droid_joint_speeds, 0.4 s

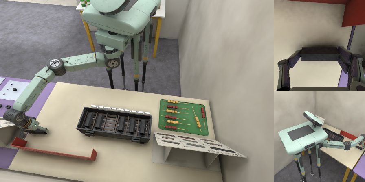R joints 53 95 -98 61 -82 85 -11, 832 -255 20, 0 0 -100, 32 -95 0, 101. Torso joints 606. Base. Camera 864 457 985, -52 -21 -83, -40 92 2

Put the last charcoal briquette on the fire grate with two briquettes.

[0.00, 0.00, 0.00, 0.00, 0.00, 0.00, 0.00, 0.31, 0.000, 0.000, 0.000, 0.000]
